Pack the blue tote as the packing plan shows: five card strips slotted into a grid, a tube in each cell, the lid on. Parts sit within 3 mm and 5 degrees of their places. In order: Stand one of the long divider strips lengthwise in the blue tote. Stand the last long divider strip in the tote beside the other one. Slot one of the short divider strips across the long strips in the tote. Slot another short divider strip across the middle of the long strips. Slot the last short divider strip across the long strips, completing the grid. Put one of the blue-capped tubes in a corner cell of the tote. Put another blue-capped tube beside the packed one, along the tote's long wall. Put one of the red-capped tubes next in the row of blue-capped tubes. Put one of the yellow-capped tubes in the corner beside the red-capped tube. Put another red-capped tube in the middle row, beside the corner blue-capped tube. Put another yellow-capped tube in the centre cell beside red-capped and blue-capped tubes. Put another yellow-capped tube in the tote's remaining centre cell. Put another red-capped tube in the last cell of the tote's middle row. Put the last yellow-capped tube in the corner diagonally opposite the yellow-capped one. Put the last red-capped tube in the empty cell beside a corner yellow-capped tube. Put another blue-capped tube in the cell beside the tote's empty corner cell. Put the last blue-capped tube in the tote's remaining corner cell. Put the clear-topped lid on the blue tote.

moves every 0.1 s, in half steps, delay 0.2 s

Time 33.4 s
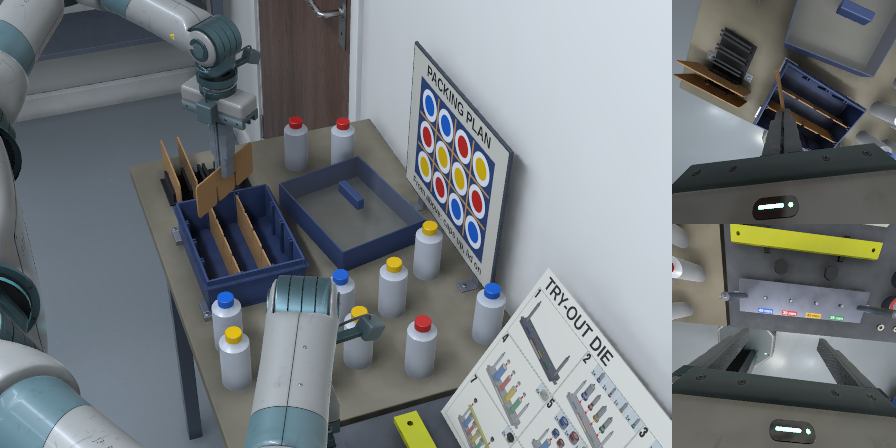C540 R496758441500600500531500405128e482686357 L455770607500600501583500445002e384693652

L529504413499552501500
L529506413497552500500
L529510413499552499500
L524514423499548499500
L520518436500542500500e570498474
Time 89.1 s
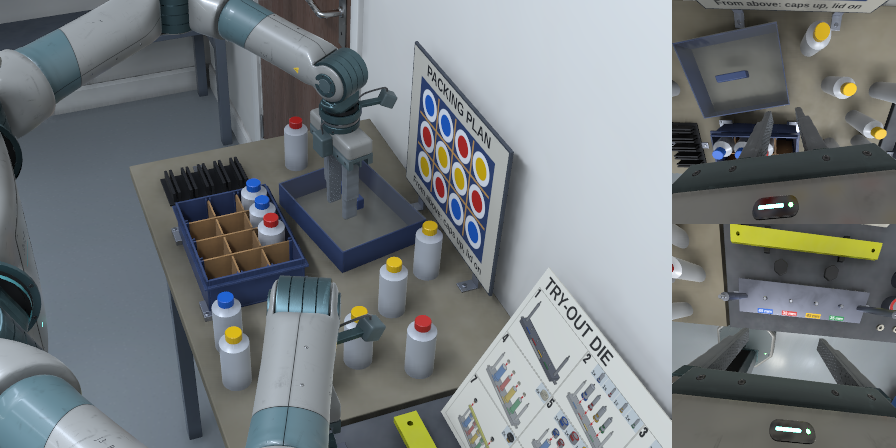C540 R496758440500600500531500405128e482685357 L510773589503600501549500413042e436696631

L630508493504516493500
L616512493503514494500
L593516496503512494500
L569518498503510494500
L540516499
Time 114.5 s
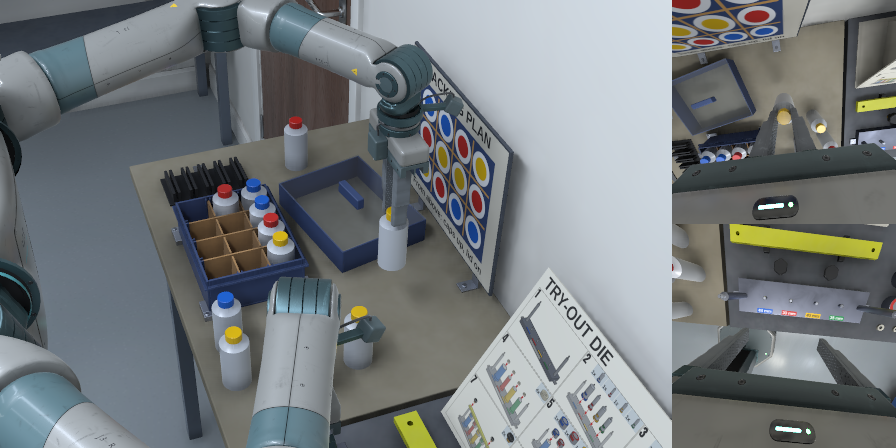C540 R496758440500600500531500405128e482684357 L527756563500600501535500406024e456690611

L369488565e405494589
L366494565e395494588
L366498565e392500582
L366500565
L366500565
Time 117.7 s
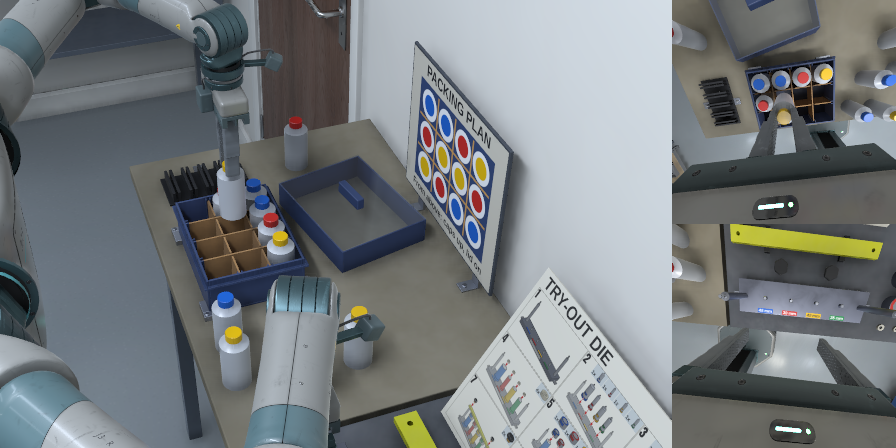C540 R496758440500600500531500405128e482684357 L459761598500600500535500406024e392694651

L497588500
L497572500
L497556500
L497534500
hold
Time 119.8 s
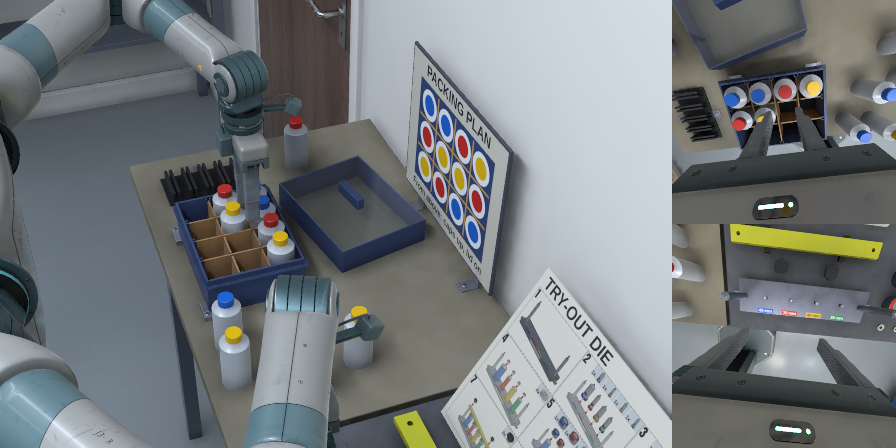C540 R496758441500600500531500405128e482684357 L468775586500600500535500406042e409700646

L592496386e632496413
L593498384499500499500e623498411
L595500386e616502404
L595500386e609506400
L595504386e603510394
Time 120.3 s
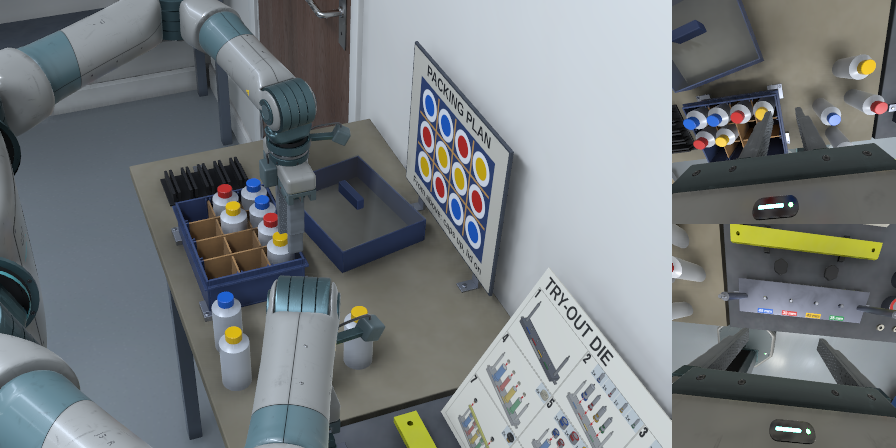C540 R496758440500600500531500405128e482684357 L488773564499600501535501406042e437699631

L591506390e593510393
L584510397e584512397
L571514413e567512409
L556518431
L538516456
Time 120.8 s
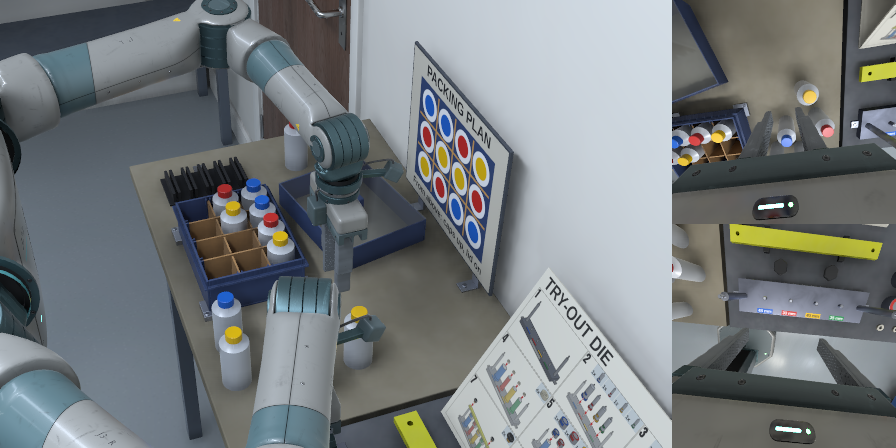C540 R496758440500600500531500405128e482684357 L507774542499600500535501406042e457700610

L520510477
hold
hold
hold
L497498500
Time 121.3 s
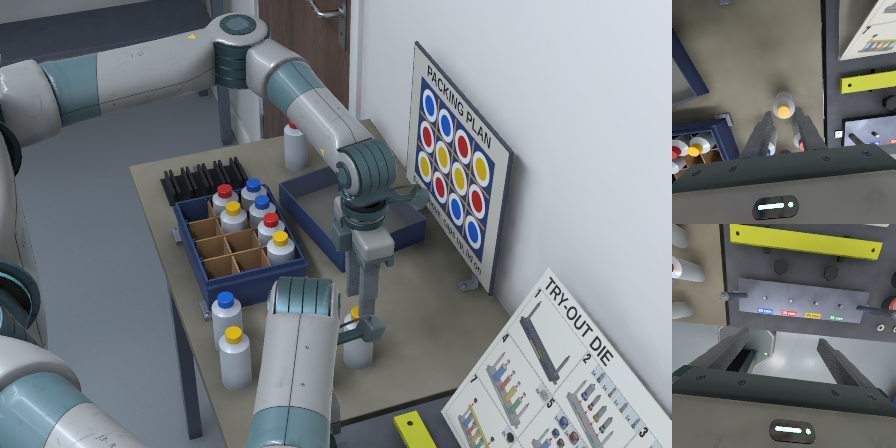C540 R496758440500600500531500405128e482684357 L515777532499600500535500406042e464702600

hold
L497506500
L496520501
L494530503
L494536503
L496530501
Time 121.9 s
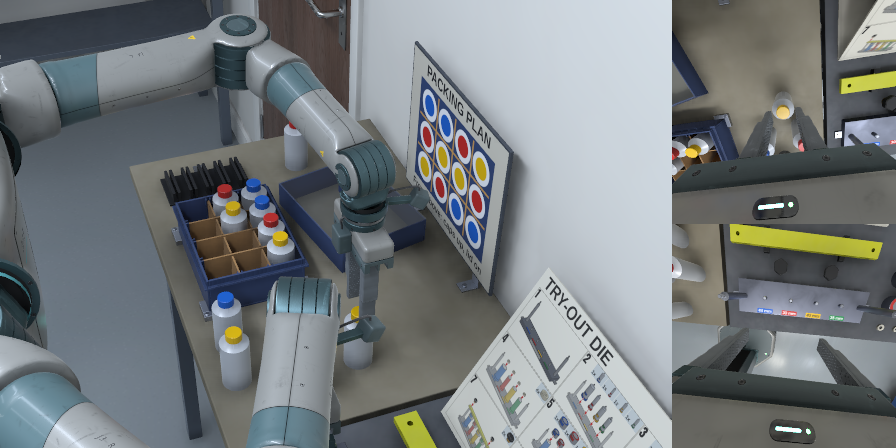C540 R496758440500600500531500405128e482684357 L515778532500600500535500406042e464702600

L496522501
hold
L499504501
hold
L499498501500500500478
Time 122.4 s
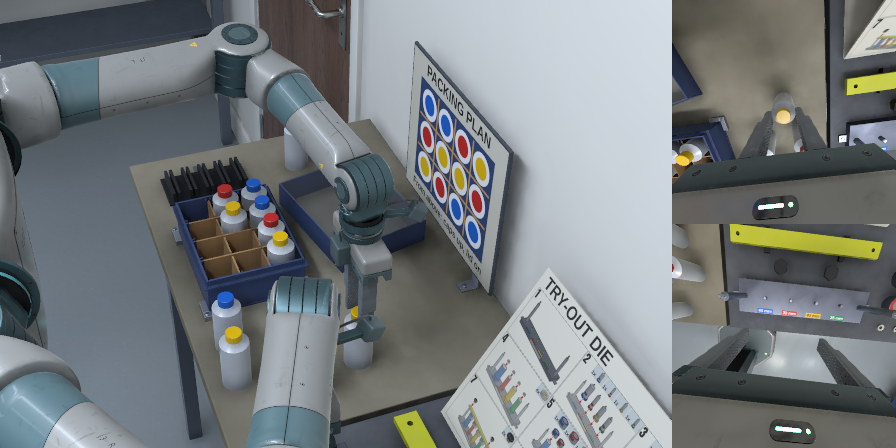C540 R496758440500600500531500405128e482684357 L514784532500600500535500406042e464706600

hold
hold
hold
L496494501
L496470501
L496440501
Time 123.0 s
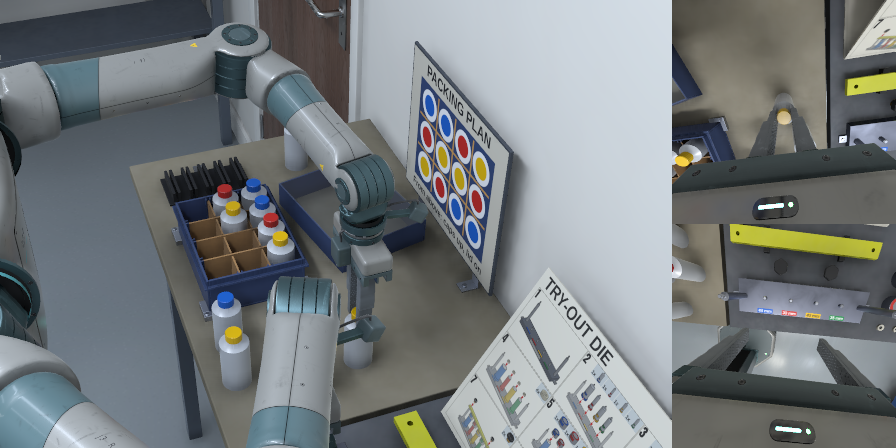C540 R496758440500600500531500405128e482684357 L514784532500600500535500406025e464706599

L497404500
L496378501
L496360501
L490358507
L464386534
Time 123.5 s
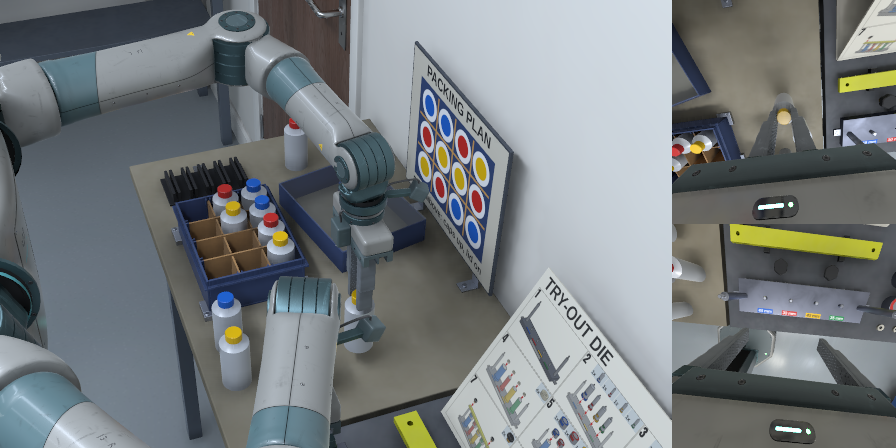C540 R496758440500600500531500405128e482684357 L515772532500600500535500406025e463699600

L433420566
L409454593e428474597
L398474607e414488609
L393486610e405496609
L391494609e399500603
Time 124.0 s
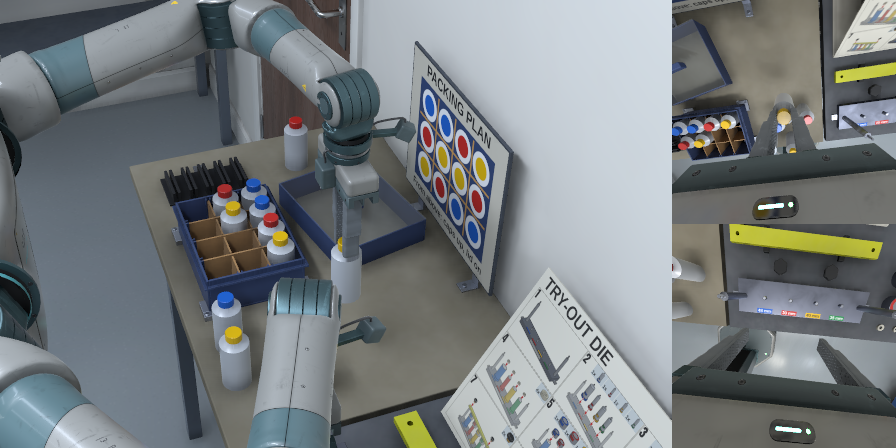C540 R496758440500600500531500405128e482684357 L509752538500600500535500406025e457687609

L391498609
L391500609
L390502610
L391506609
L397510603
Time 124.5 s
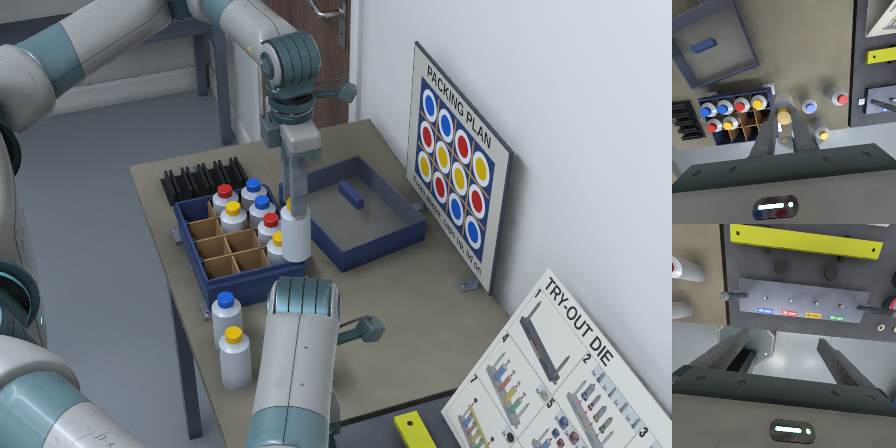C540 R496758440500600500531500405128e482684357 L486750561501600500535500406025e436687630

L405514595e376514564
L423518576e397514548
L444520554
L466516532
L483510514
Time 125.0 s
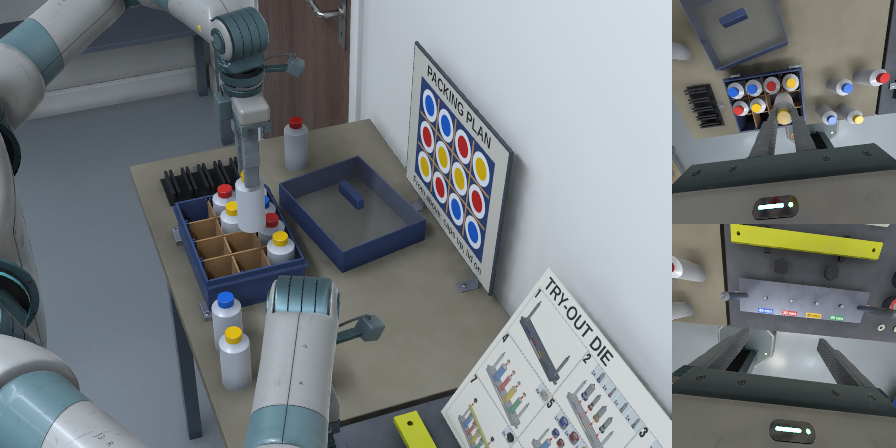C540 R496758441500600500531500405128e482685357 L467752581500600500535500406025e411690645

hold
hold
hold
L497514500
L497530500
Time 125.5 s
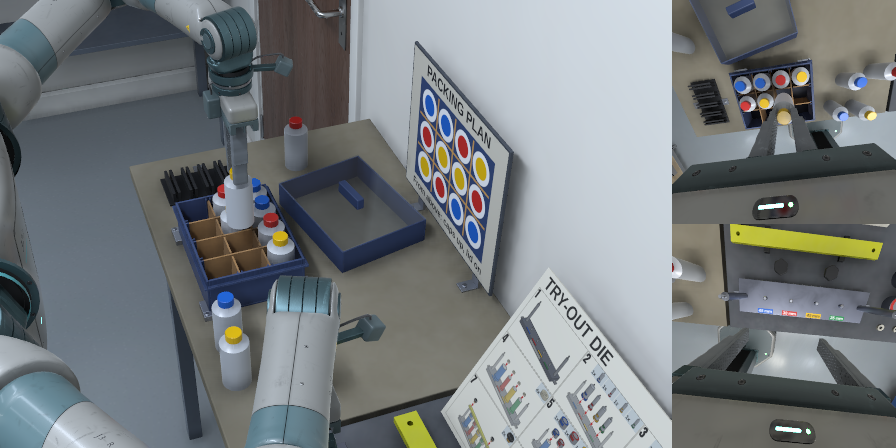C540 R496758440500600500531500405128e482685357 L463754585500600500535500406025e405692647

L497554500
L497572500
L497586500
L497592500
L497594500500500497500
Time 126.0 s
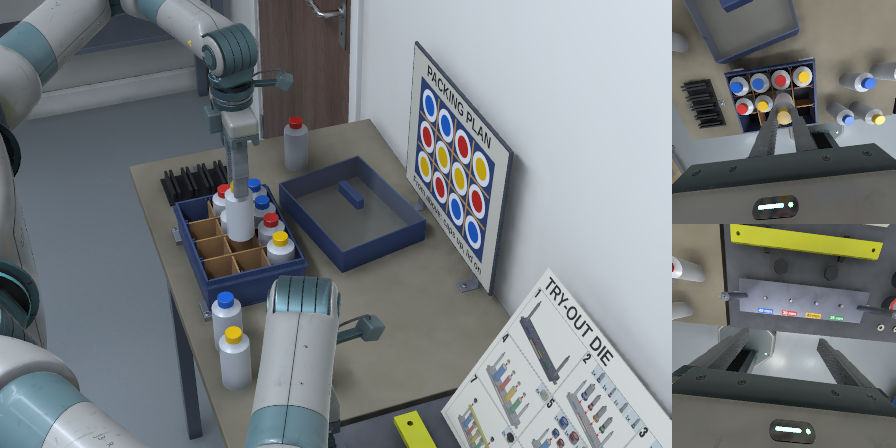C540 R496758440500600500531500405128e482685357 L463763585499600500535500406025e406695647

L499588499e500542500
L499572499e504530499
L499554499
L497534500
hold
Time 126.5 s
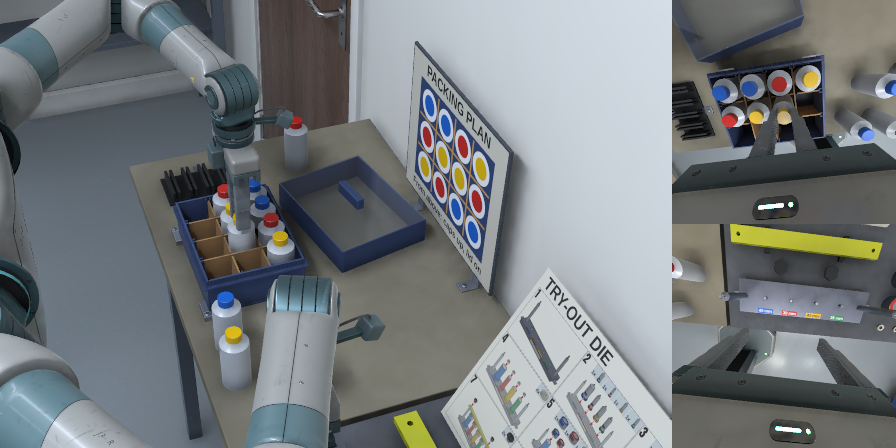C540 R496758441500600500531500405128e482684357 L463780585500600500535500406025e406704647

hold
hold
hold
L499500499500500500517
hold
hold
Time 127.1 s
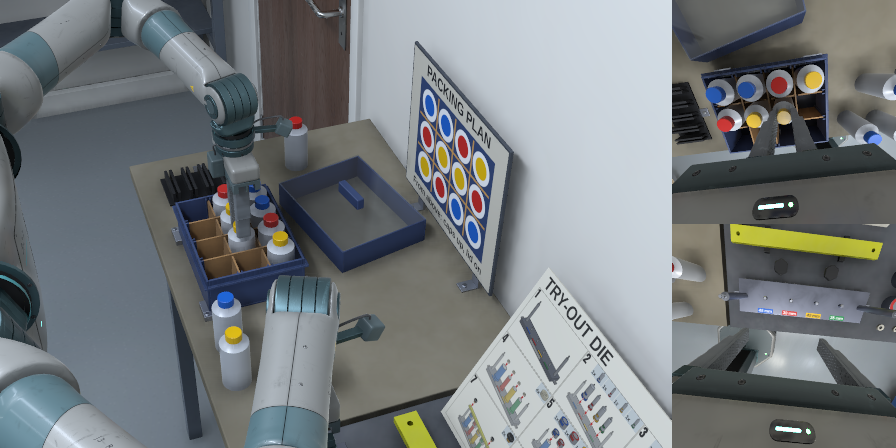C540 R496758440500600500531500405128e482685357 L463783585500600500535500406025e406706647

hold
L499482504
L500456511
L508440538
L517446575
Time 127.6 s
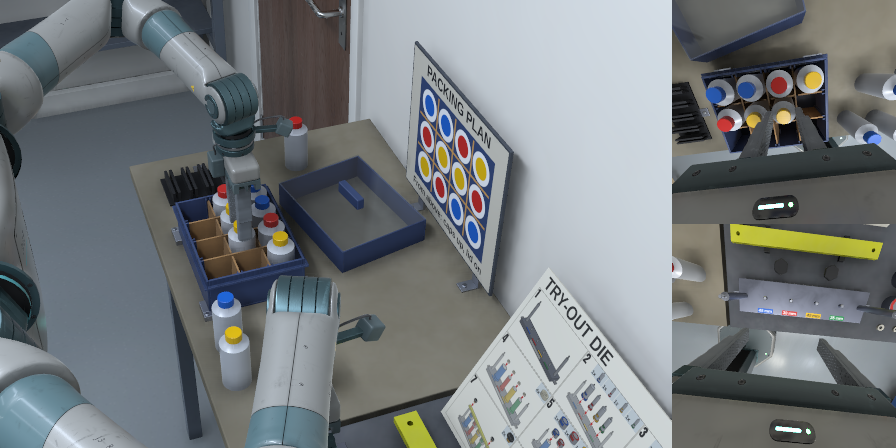C540 R496758440500600500531500405128e482685357 L463783586500600500535500406042e406706647

L525462609
L530476633
L534486642
L534490645e466492506
L534494645
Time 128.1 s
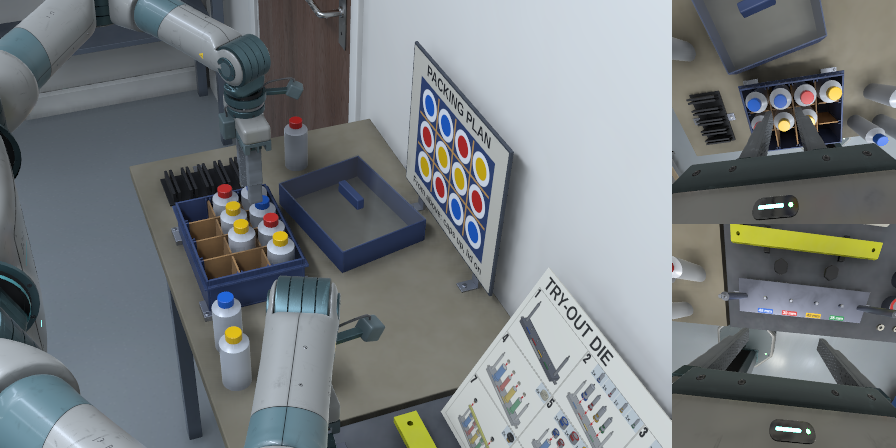C540 R496758440500600500531500405128e482685357 L468774603500600500535500406042e398702650

L534494645
L533498644
L534500645
L534502645
L534504645
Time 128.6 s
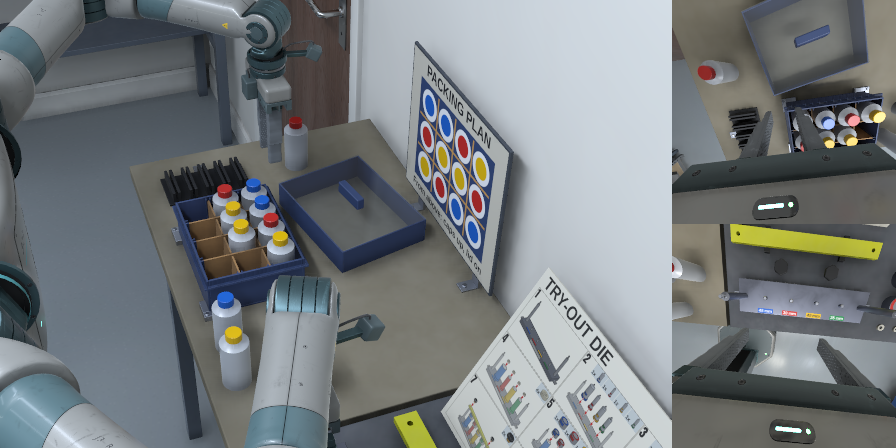C540 R496758441500600500531500405128e482685357 L475773632500600499535499406042e392701651

L534506640
L533510630e545502491
L527514610
L521516587
L513516558
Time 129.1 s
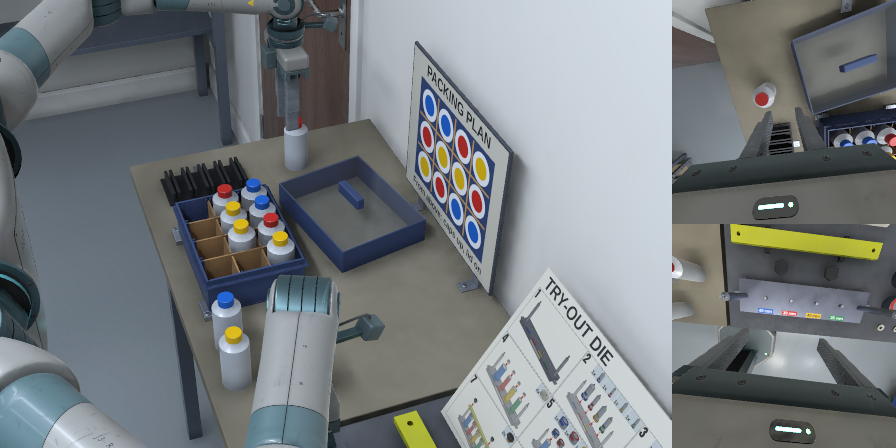C540 R496758441500600500531500405128e482685357 L482775659500600498535499406042e396702650

L506510531
hold
L500500503
hold
hold
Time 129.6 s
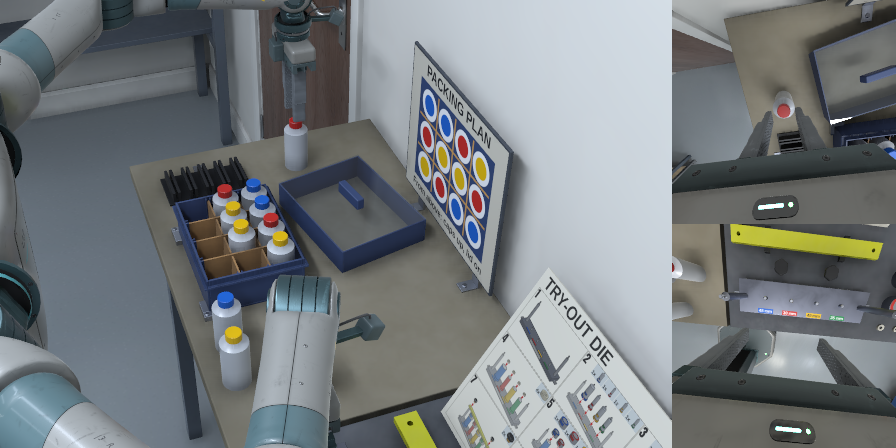C540 R496758441500600500531500405128e482685357 L484777669500600499535499406042e401703649

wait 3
L500496497
hold
hold
L499512499
L499524499
L499534499
L499534499
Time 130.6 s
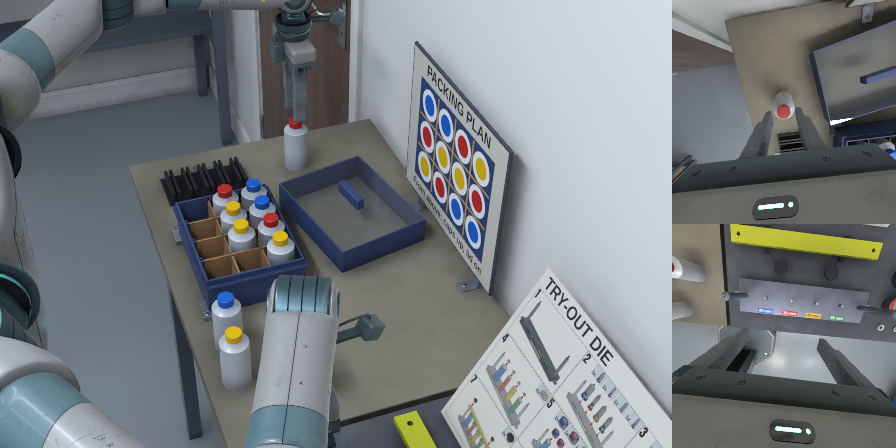C540 R496758441500600500531500405128e482685357 L484777669500600500535500406042e401703649

L499526499
L499516499
hold
L497502497
hold
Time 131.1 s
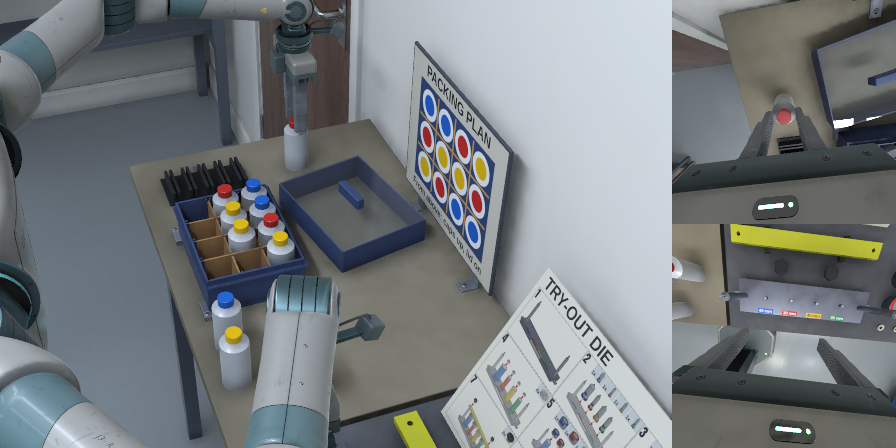C540 R496758441500600500531500405128e482685357 L485783669500600500535500406042e402706649

L497498497500500500479
hold
hold
hold
L499482499
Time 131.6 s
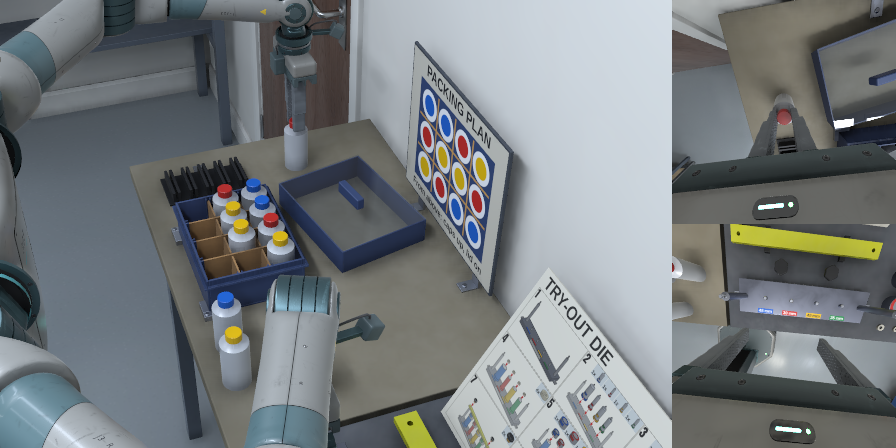C540 R496758441500600500531500405128e482685357 L484784669500600500535500406025e402706649

L499454499
L499420499
L499388499
L497366497
L497354497
L494370472e501446496
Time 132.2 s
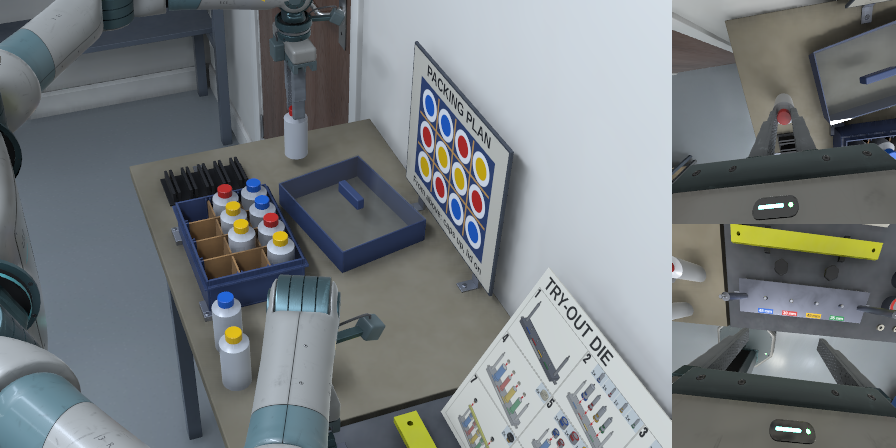C540 R496758441500600500531500405128e482685357 L485775669501600500535500406025e401703649

L486404431
L479440390
L474466363
L471480352499500501500
L473488348
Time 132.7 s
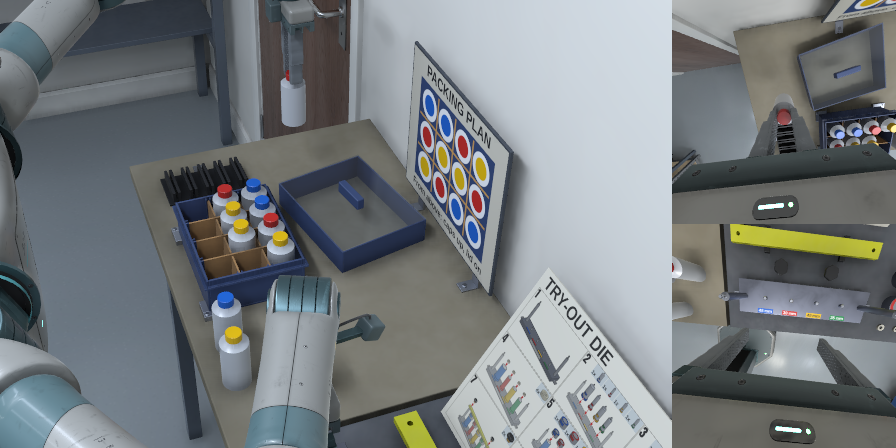C540 R496758441500600500531500405128e482686357 L484753664501600500535500406025e398694649

L473494348
L473496348e511494497
L471498346e520488494
L471498346
L471502346
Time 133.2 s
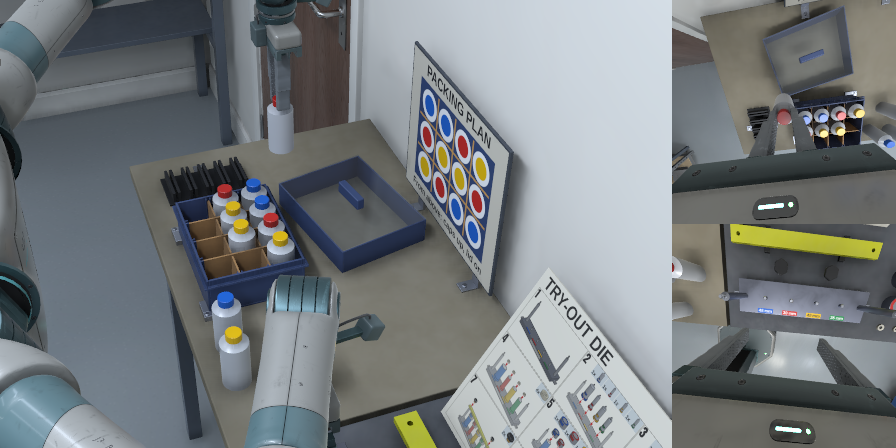C540 R496758441500600500531500405128e482685357 L479750632500600501535501406025e396693650

L471504346
L473506348
L471506346e569490475
L473508350e576490471
L474510360e575486469
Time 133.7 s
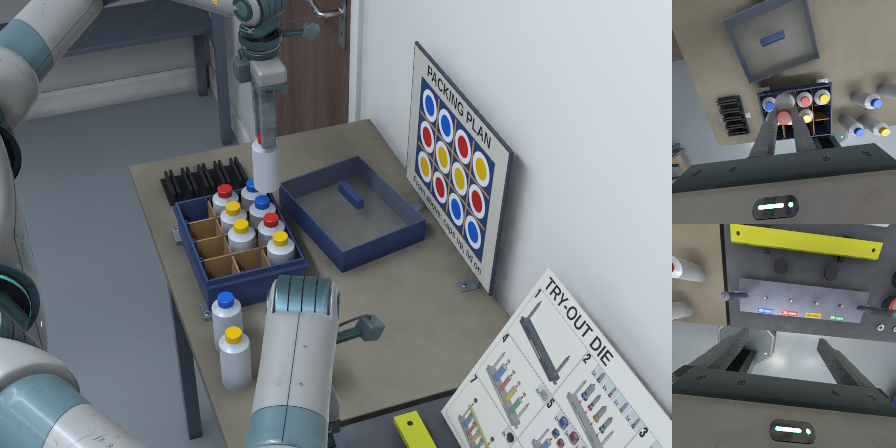C540 R496758441500600500531500405128e482685357 L474750602501600501535501406025e402691648

L477516380
L482520407
L486518437
L491512466
L493506485
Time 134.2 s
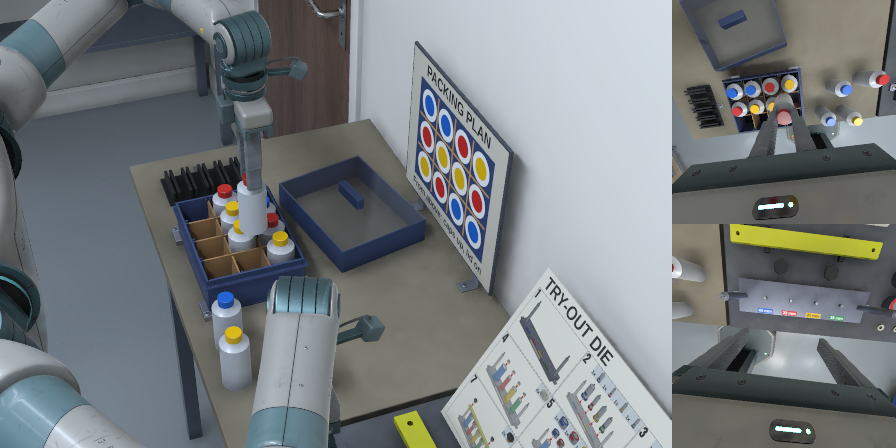C540 R496758440500600500531500405128e482685357 L469752577500600501535501406025e416688642

hold
hold
hold
hold
hold
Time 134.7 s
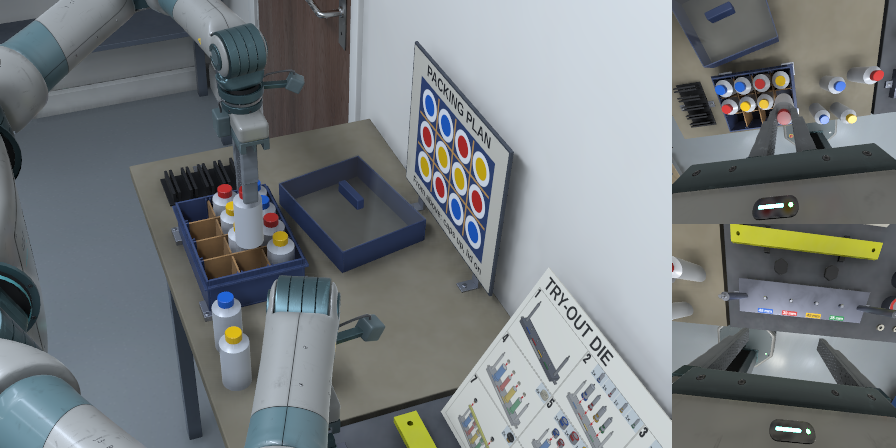C540 R496758440500600500531500405128e482685357 L468754572500600500535500406025e419689641

hold
hold
L497498503
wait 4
L499514499
L499530499
L499556499
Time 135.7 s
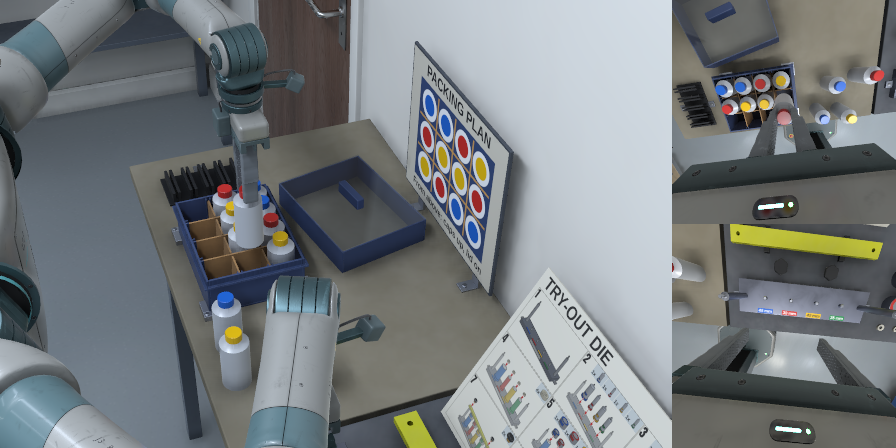C540 R496758440500600500531500405128e482685357 L468754573500600500535500406025e418689641

L497574500
L497588500
L497594500e506546500
L497592500e504548501
L497588500e506548497
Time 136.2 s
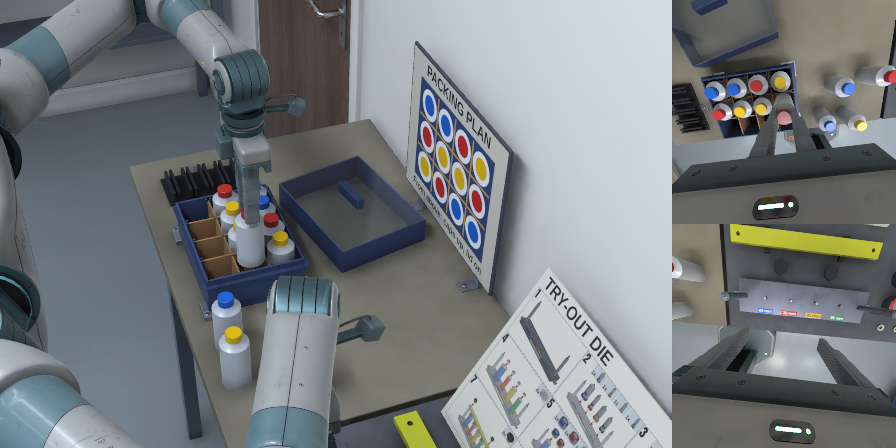C540 R496758440500600500531500405128e482685357 L468765572500600500535500406025e419695641

L497572500e504540499
L497556500
L497534500
hold
hold
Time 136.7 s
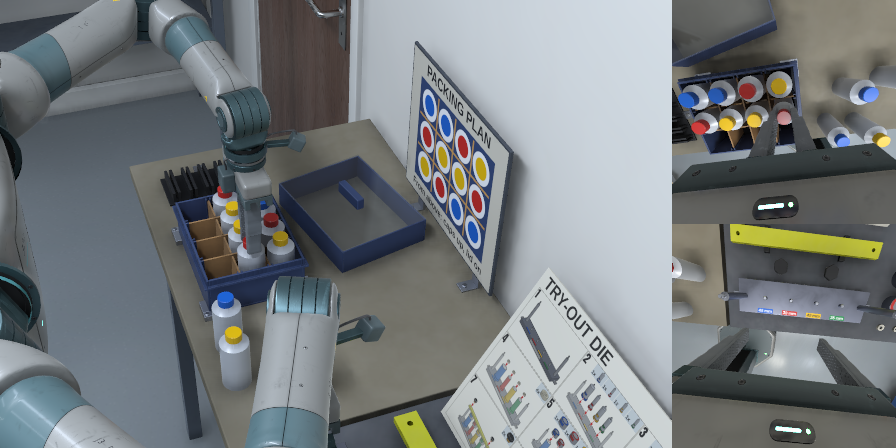C540 R496758440500600500531500405128e482686357 L468782573500600500535500406025e420704641

hold
hold
L499498501
hold
hold
hold
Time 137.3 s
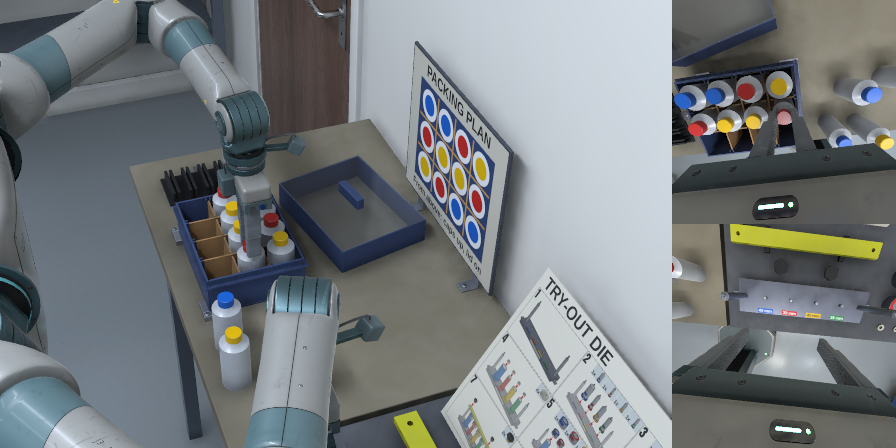C540 R496758440500600500531500405128e482686357 L468783573500600500535500406025e420705641

L497498500501500499517
hold
hold
L499498499500500500500
hold
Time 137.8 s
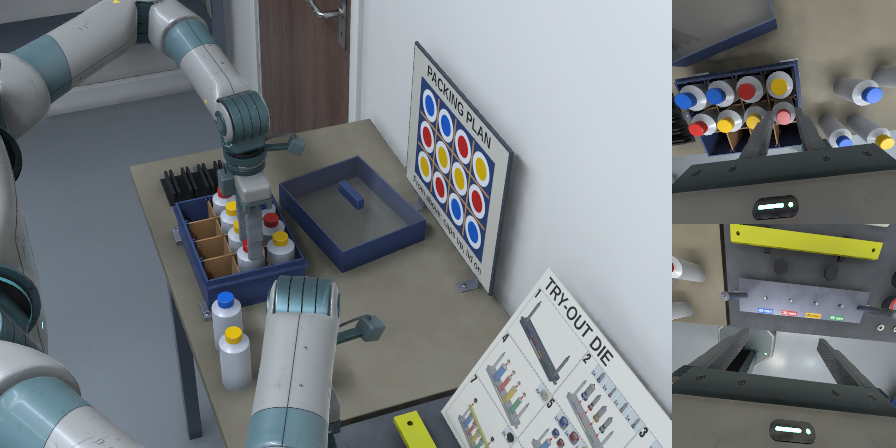C540 R496758440500600500531500405128e482686357 L468783573500600500535500406042e420705641

L497478497
L497454492
L495442465
L492450428
L492464397
L493478378e602486432
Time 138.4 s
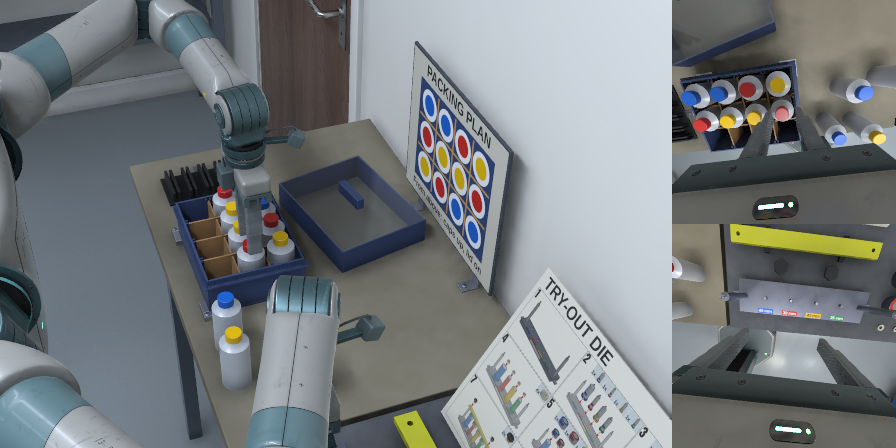C540 R496758441500600500531500405128e482686357 L468778571500600500535500406042e421702641

L490488370e608488424
L488494369e611492409
L488498369e606496405
L487502370
L489506380
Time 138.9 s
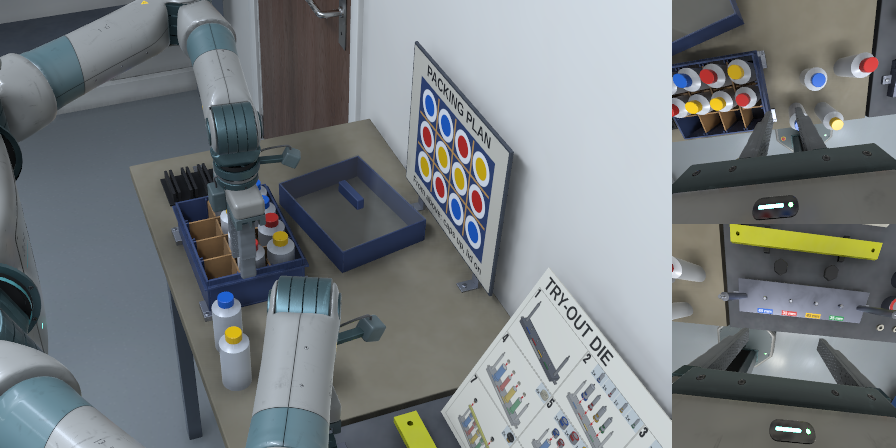C540 R496758440500600500531500405128e482685357 L467773548500600501535501406042e440699628

L490510390
L492516414
L492520436
L494516460
hold
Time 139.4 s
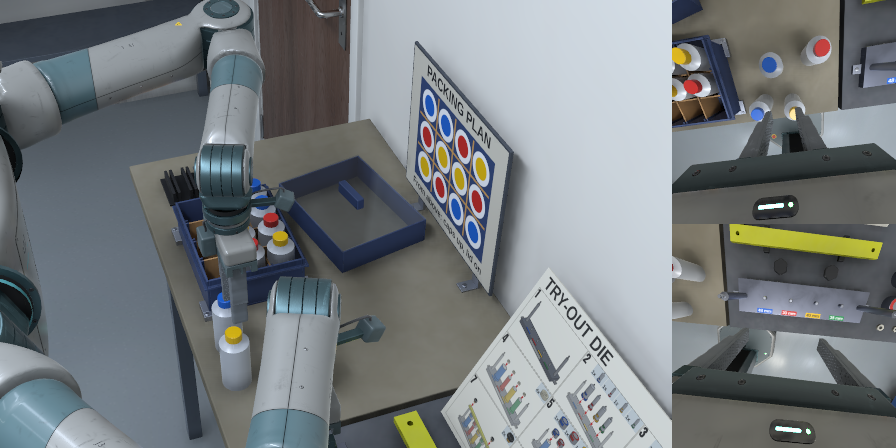C540 R496758440500600500531500405128e482686357 L466775525500600501535501406042e458700608

hold
hold
hold
L497514503
L496528504
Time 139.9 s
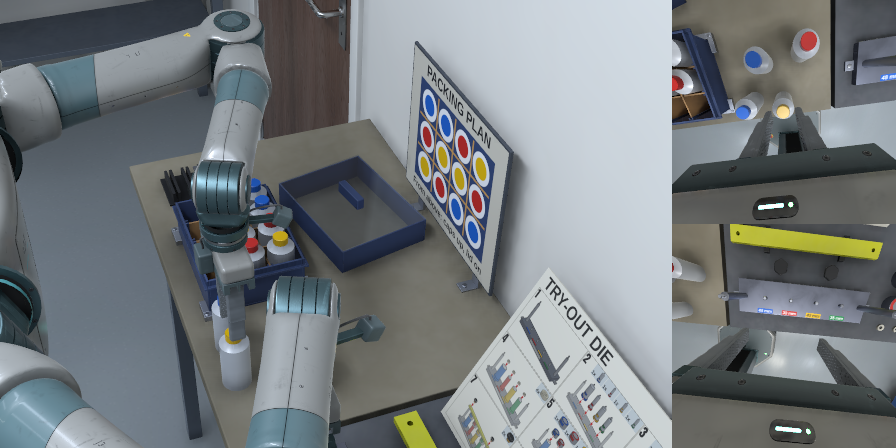C540 R496758440500600500531500405128e482686357 L465777520500600501535500406042e461702604

L496538504499500501500
L496536504
L497526503
L497516503
L497508500
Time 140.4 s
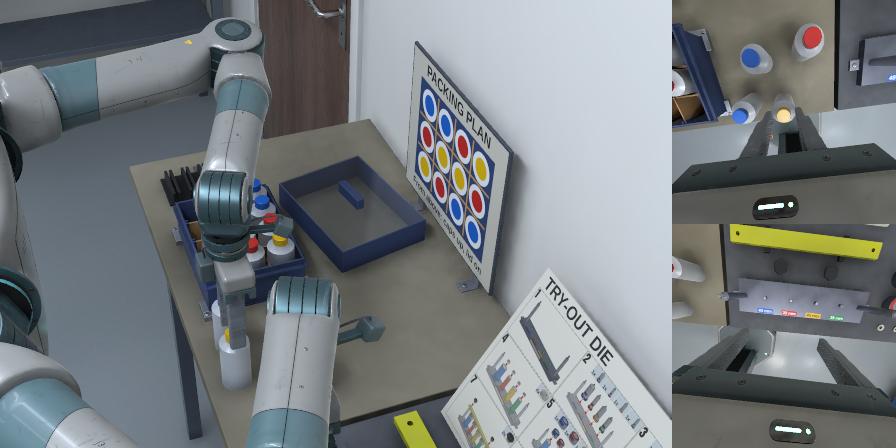C540 R496758440500600500531500405128e482686357 L465783520500600500535500406042e461706604

hold
hold
L499498501500500500479
hold
hold
